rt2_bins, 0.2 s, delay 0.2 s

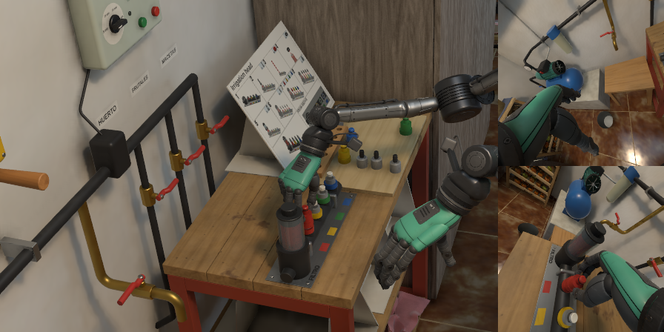R 606 -170 858, 2 0 -100, 67 74 1, 21, tips 13 29 124, 25 67 126, 6 64 125, -10 40 63, -21 39 57. L 428 304 1075, -1 0 -100, -99 -17 0, 96, tips 15 12 123, 21 -106 124, 4 -106 125, -13 -107 122, -28 -104 102. Base. Camera 594 1346 1970, 7 -84 -54, -99 -1 -11

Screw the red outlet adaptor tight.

0 128 128 128 130 129 43 238 129 128 127 128 128 128 128 128 128 128 128 126 128 128 127 128 128 128 128 128 128 0 128 128 128 128 128 128 128 128 128 128 128 128 128 128 128 128 128 128
